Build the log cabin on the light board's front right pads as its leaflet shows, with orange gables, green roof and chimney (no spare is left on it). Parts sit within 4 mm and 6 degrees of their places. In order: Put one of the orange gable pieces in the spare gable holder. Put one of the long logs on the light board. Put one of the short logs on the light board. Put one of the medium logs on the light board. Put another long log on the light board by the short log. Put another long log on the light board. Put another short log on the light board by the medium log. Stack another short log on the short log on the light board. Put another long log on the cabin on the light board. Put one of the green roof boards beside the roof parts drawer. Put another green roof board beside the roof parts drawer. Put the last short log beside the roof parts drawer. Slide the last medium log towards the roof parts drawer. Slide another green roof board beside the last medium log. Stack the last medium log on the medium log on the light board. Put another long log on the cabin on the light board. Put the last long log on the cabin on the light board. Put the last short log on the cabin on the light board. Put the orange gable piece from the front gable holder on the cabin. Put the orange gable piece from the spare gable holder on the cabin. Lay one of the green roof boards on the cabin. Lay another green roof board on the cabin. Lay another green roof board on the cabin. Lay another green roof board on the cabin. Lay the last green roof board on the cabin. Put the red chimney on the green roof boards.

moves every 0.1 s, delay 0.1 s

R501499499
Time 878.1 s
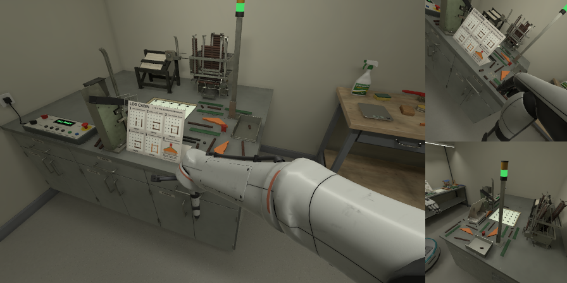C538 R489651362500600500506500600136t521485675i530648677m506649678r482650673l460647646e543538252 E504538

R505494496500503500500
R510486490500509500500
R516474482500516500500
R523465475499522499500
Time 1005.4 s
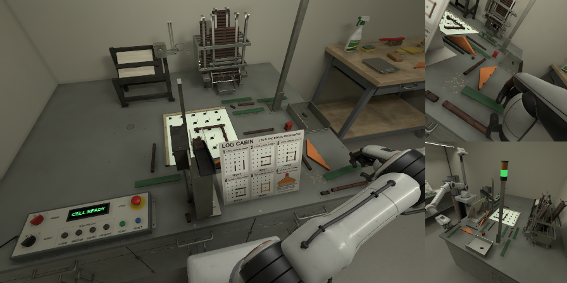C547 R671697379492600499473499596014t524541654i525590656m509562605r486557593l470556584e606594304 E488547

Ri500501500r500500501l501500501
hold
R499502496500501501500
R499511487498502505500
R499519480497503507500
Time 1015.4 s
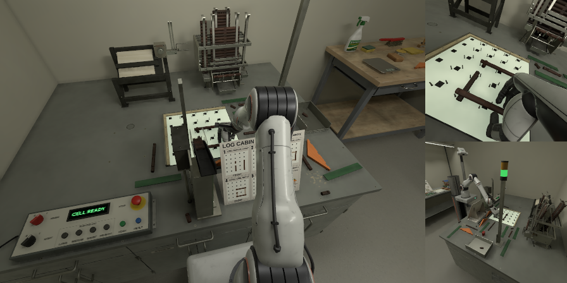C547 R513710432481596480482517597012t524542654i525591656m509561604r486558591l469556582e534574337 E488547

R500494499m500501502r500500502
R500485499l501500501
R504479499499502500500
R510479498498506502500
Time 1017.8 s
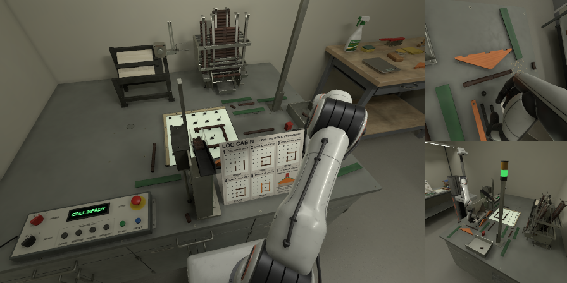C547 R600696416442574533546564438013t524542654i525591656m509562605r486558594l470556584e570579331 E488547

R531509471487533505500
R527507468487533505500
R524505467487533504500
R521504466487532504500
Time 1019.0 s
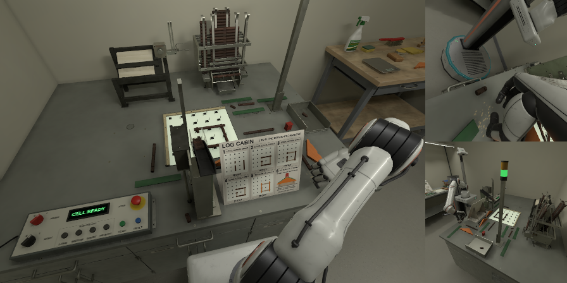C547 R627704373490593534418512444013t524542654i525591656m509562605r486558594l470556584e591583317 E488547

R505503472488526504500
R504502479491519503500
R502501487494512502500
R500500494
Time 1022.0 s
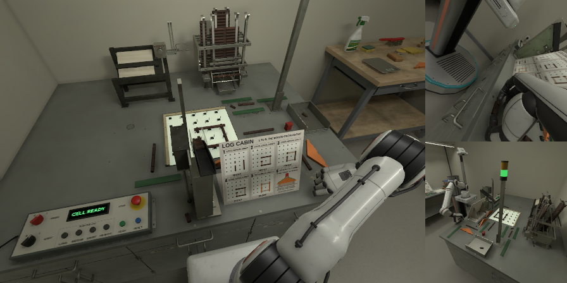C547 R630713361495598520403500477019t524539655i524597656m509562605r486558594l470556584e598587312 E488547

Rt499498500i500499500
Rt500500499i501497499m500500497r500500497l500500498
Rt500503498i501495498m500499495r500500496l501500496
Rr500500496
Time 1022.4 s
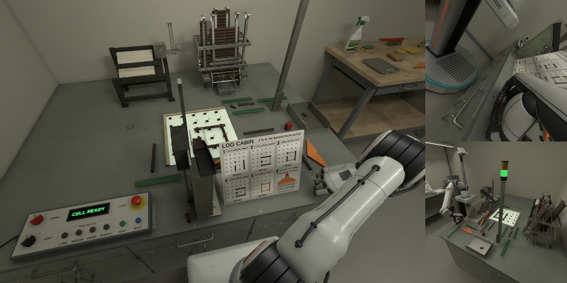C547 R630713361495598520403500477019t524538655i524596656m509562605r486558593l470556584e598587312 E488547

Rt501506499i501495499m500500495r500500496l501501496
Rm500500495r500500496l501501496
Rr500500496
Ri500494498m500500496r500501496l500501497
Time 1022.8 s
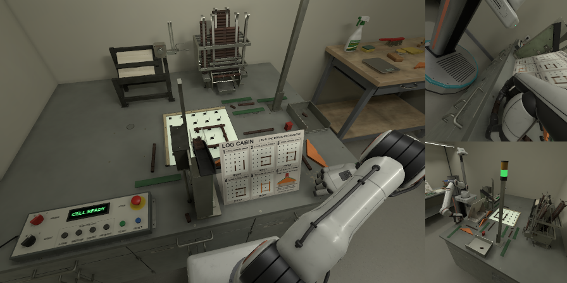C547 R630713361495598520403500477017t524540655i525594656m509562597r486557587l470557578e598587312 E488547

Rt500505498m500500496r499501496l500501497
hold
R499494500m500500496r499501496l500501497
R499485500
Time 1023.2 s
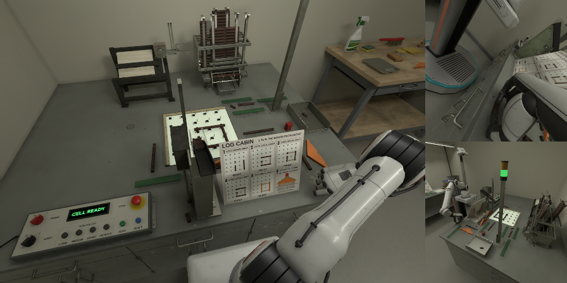C547 R630713361495598520403500477017t524540654i524594656m509561593r486558583l470558575e598587312 E488547

R499481503502498499500m500501497l500501498
R499484508504493499500m500502498r500502498l500501499
R498489518508486499500
R497492529512478498500
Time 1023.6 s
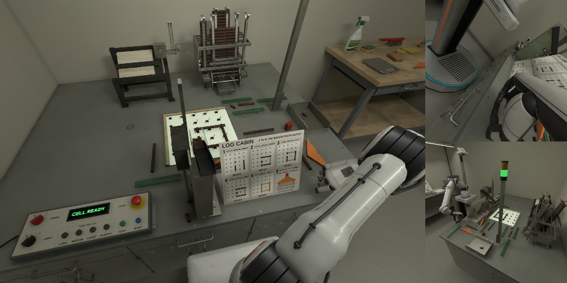C547 R630706364495597524405503469018t524540654i524594656m509563589r486560580l469559572e595584313 E488547

R495494536515473497500
R493495540517470497500
R490496540517469498500
R487496540518468498500
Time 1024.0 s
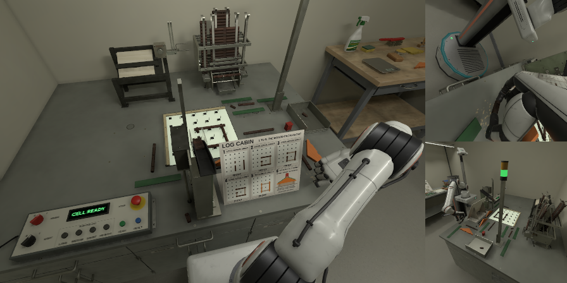C547 R628704378486591540422515439018t524540654i524594656m509564589r486560579l469560572e593586318 E488547

R485495539518469497500
R483494538518469497500
R482494536517469497500
R481494534517468497500
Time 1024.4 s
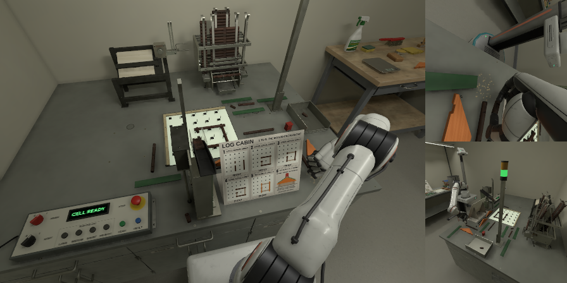C547 R621701396466579551459536416018t524540654i524594656m509564589r486560579l469560572e588591325 E488547

R479493533517468497500
R478492530517469497500
R476491528517469497500
R476490525517469497500
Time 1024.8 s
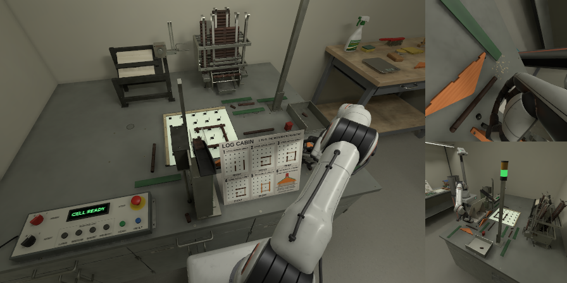C547 R610698411444568546503558419018t524540654i524594656m509564589r486560579l469560572e583594330 E488547

R476488523517469497500
R475487520517469497500
R474487518517469498500
R473487517517469498500
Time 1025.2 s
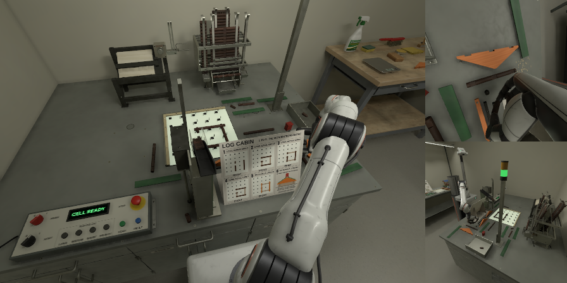C547 R597693422425560528544576452018t524540654i524594656m509564589r486560579l469560572e576591334 E488547

R473488514516469498500
R471488513516468499500
R470489513516468499500
R469491512516469499500
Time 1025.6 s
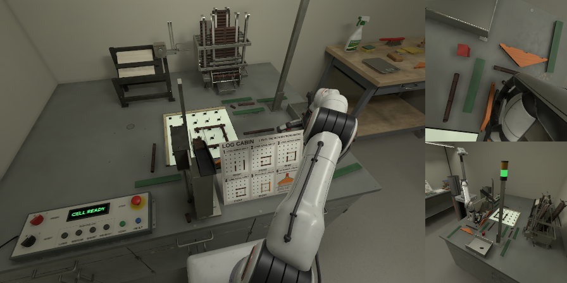C547 R586689426419558506558581491018t524540654i524594656m509564589r486560579l469560572e572589335 E488547

R467494512516469499500
R465497512517468500500
R462499512517468501500
R461501511516469501500
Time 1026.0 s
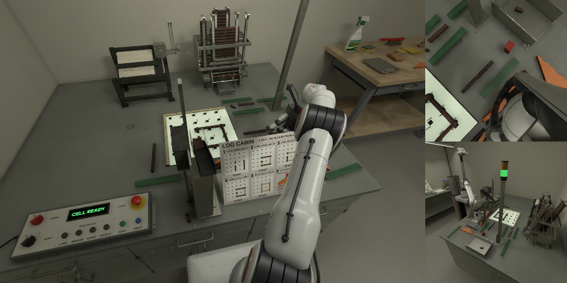C547 R573687431424561480551577538018t524540654i524594656m509564589r486560579l469560572e566588338 E488547

R460502510516469500500t502505498r500501500
R459503510517469501500
R459504509517469501500
R458505508516469501500
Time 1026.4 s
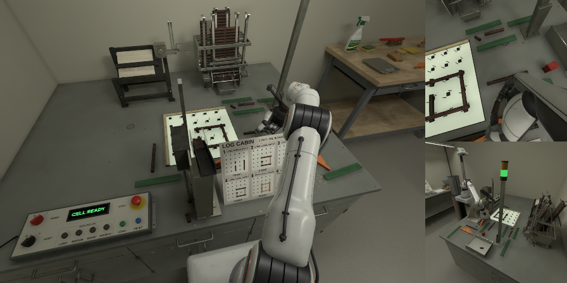C547 R556688435439568460522563575018t525540654i524594656m509564589r486561580l469560572e560590341 E488547

R457505507517469501500
R458505505517470501500
R458504504517470501500
R458504504517469501500
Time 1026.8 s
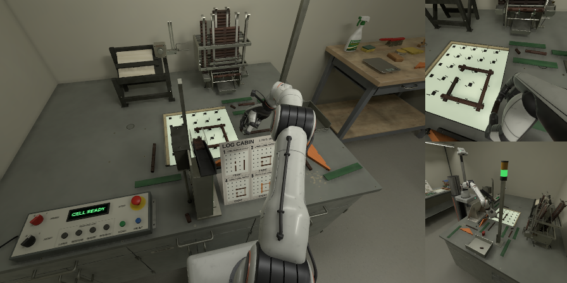C547 R539692438461579453481542589018t526540654i524594656m509564589r486561580l469560572e552592344 E488547

R458504503517469501500
R458505502517469501500
R459505502518470501500
R459505502518470501500
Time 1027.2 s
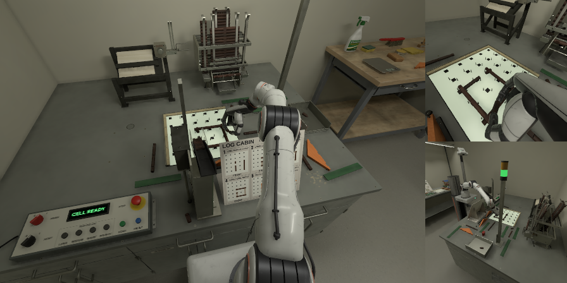C547 R522695441483591462439521577018t526540654i524594656m509564589r486561580l469560572e544595347 E488547

R460505501518469501500t499505499
R460505501518469500500
R460506501518470500500
R460506500518470501500
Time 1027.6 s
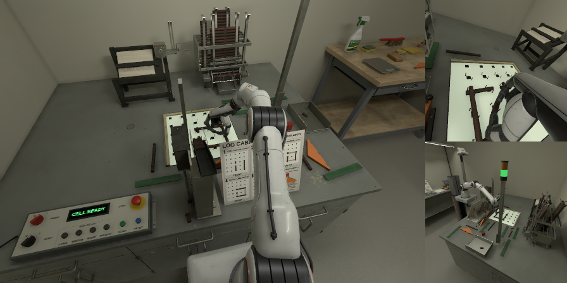C547 R503698444498599487408503538018t524540654i524594656m509564589r486561580l469560572e534596348 E488547

R462507500517470501500
R465507500517471500500
R470506500515475501500
R478504499511482501500
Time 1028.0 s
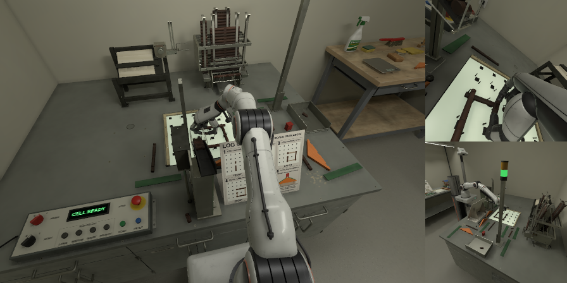C547 R487701445499599513400500493018t524540654i524594656m509564589r486561580l469560572e526600349 E488547

R488502499507489501500
R495500499
hold
hold
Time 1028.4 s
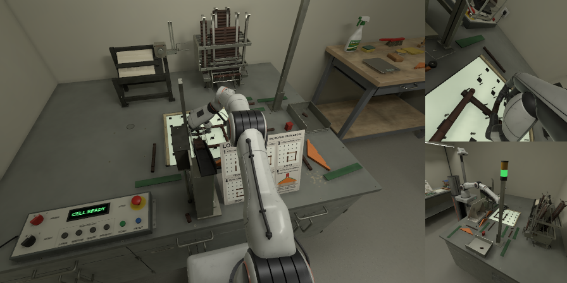C547 R482702446496598521402500479018t524540654i524594656m509564589r486561580l469560572e525600349 E488547

hold
hold
R501499499
R502499499
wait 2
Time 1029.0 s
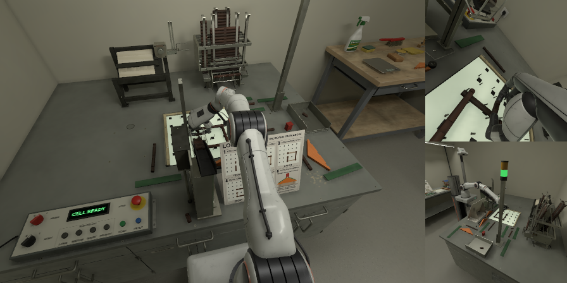C547 R482702446496598521402500480018t524540654i524594656m509564589r486561580l469560572e525600349 E488547

hold
R502505498
R503511498
R502514499
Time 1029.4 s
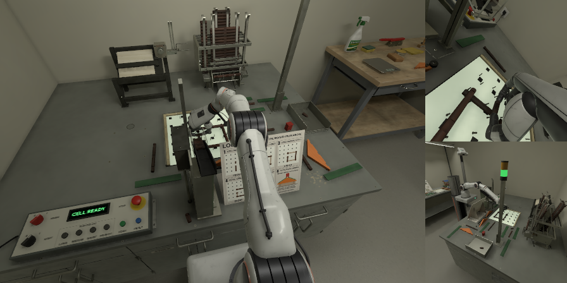C547 R482704446496598521402500480018t524540654i524594656m509564589r486561580l469560572e525600349 E488547

R500512500
R500510499
R500507499
R501504499
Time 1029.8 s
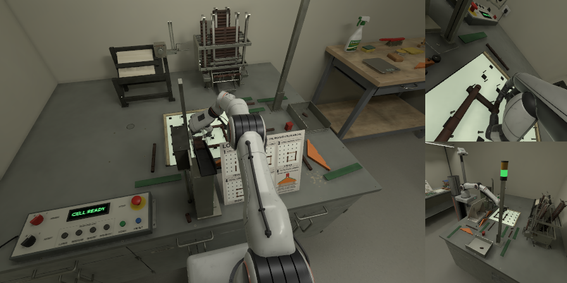C547 R483710446496598521402500480018t524540654i524594656m509564589r486561580l469560572e525604350 E488547

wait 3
Rt500503499i500497499
Rt500499500i500499500
Ri500501500
Rt500498500i500502500
Rt500498500i500503500
R500499499t500497500i500503500
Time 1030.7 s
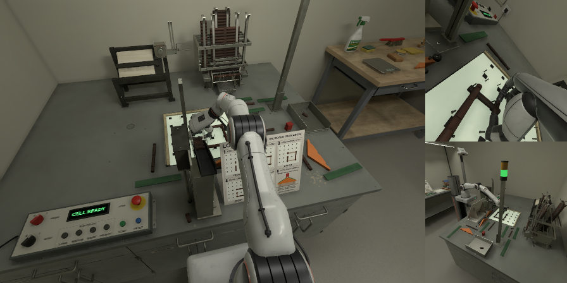C547 R483710446496598521402500480020t524538654i524596656m509564589r486561580l469560572e525605350 E488547

Rt499496500i499503500m500500501r500500501l500500501
Rm500499507r500498506l500500504
Ri499502500m500499508r500498505l501497507
Ri500501500m500500508r500497509l501496508
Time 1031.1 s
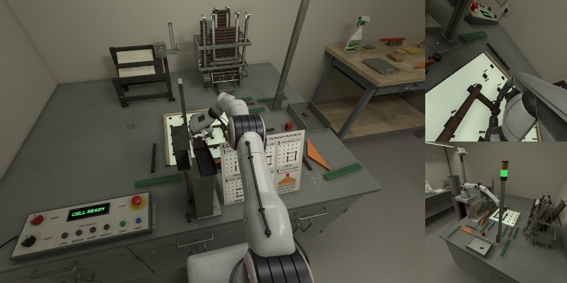C547 R483710446496598521402500480026t523534654i524599656m509563591r486560581l469560574e525605350 E488547

Rm500500508r500498507l501497506
Rm500499508r500499507l500500502
Rr500500503l501500503
Rr500500503
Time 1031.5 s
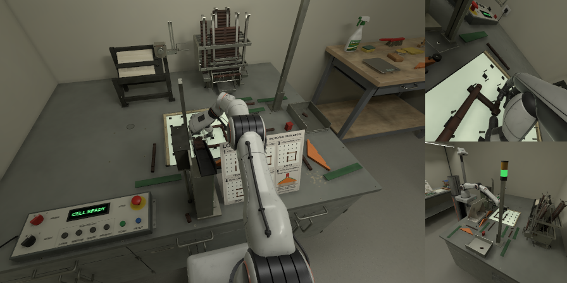C547 R483710446496598521402500480026t523533654i523600656m509562604r486557592l469556581e525605350 E488547

R500494499m500500501
R500484499l500500501
R503473496500499500500
R507464491499497499500
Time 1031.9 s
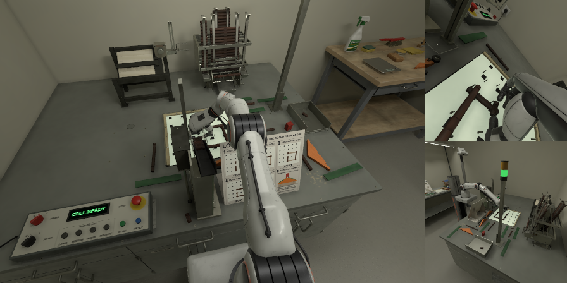C548 R482706446496598521402500480026t523533654i523600656m509562605r486557594l470556584e525600349 E488547

R512455484499496499500
R516448476498494499500
R519443469497493499500
R519443464496493499500
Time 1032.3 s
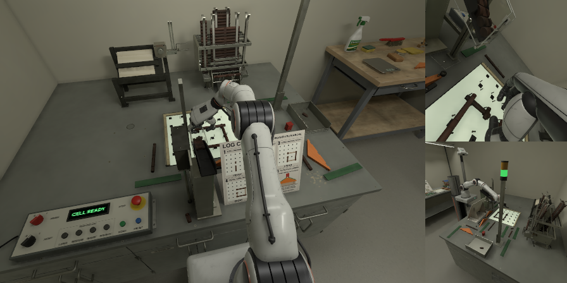C547 R488686438495598520404501472026t523533654i524600656m509562605r486557594l469556584e528581341 E488547

R519446461496493499500
R518448458495493498500
R517449455495493498500
R515451454495493499500
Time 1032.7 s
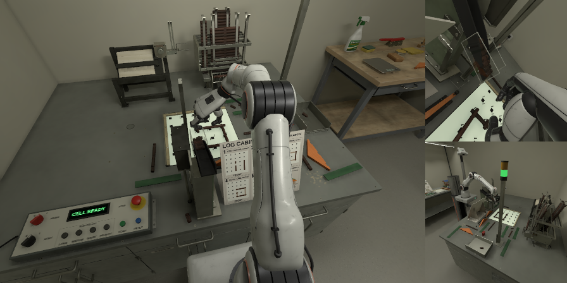C547 R495665423495598518407501464026t523533654i524600656m509562605r486557594l469556584e531566331 E488547

R515453452494493499500
R514455450494493498500
R513457447495494498500
R511457446495494498500
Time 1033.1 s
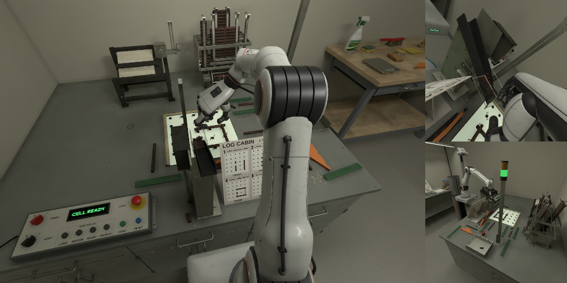C547 R501645402494599513411501455026t523533654i524600656m509562605r486557594l470556584e533550314 E488547

R510459445494494498500
R508461444494494497500
R506463442495494496500
R503466440494494496500
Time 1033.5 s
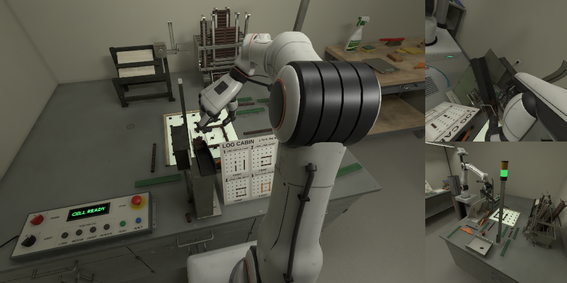C547 R506627378496599509415502447026t523533654i524600656m509562605r486557594l470556584e533540294 E488547

R500469438494494496500
R496473437494494495500
R490480435494494493500
R484488435494493491500
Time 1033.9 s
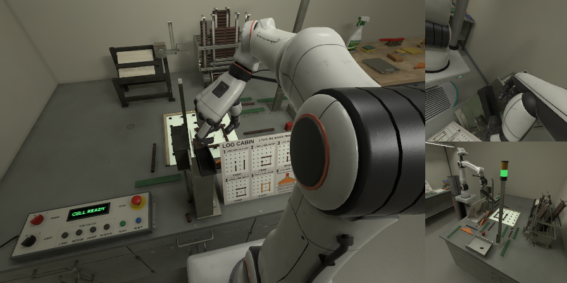C547 R506614352501600506420504440026t523533654i524600656m509562605r486557594l470556584e533535270 E488547

R477499438494492490500
R471510444495491489500
R467519451496491489500
R465525458498490489500
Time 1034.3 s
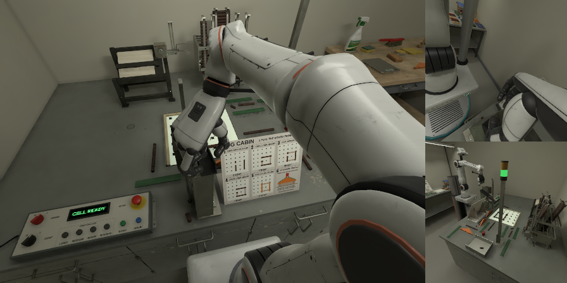C547 R497613325516599502429513431026t523533654i524600656m509562605r486557594l470556584e537535253 E488547

R464530464499489490500
R463538473499486490500
R463546483498482489500
R468550496497480490500
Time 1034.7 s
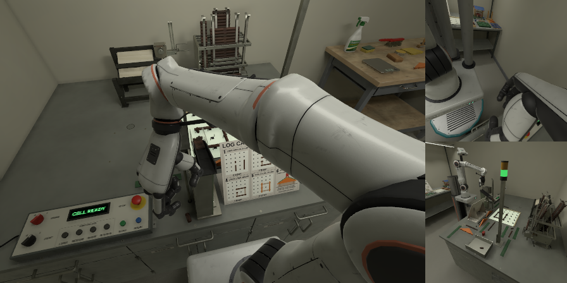C547 R482626310534594506446525420026t523533654i524600656m509562605r486557594l470556584e538535259 E488547

R477549509496480491500
R484550515496479491500
R489554515497478491500
R492557513497477490500
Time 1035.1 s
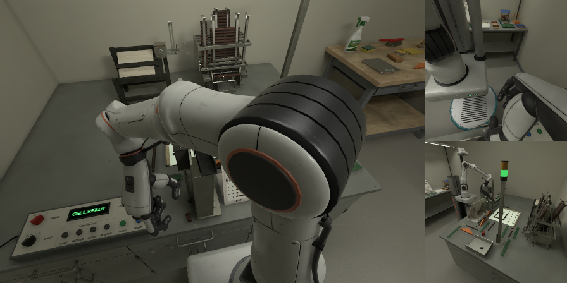C547 R472648312548586514478528406026t523533654i524600656m509562605r486557594l470556584e515537279 E488547

R496559516496475491500
R499561521494475492500
R504558526491477495500
R507554529489480498500
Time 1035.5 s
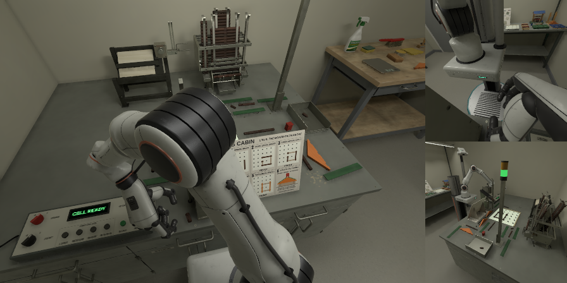C547 R470676321554579527521519404026t523533654i524600656m509562605r486557594l470556584e486555295 E488547

R508542525490485500500
R507529518493490501500
R504515509497494501500
R502505502
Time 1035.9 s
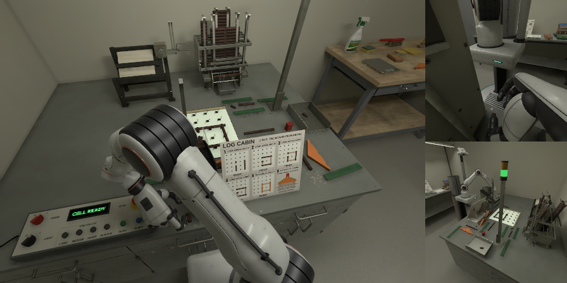C547 R472692331551582526539506408026t523533654i524600656m509562605r486557594l470556584e480564302 E488547

hold
hold
hold
Rt500498504i499504506
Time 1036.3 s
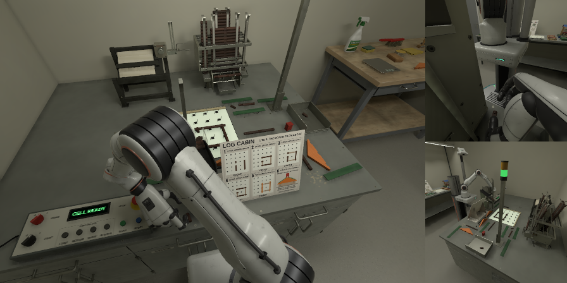C547 R473693331550582527541506409026t523533654i524600656m509562605r486557594l470556584e479565303 E488547

Rt501488515i498517517
Rt500470522i497534521
Rt501462517i499539513
Rt499466506i501529502
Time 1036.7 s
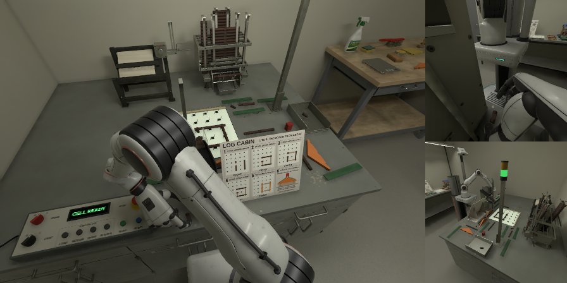C547 R473693331550582527541506409071t523505676i520635678m509562605r486557594l470556584e479564303 E488547

Rt498481499i501514498
Rt498492499
Rt499495499
hold
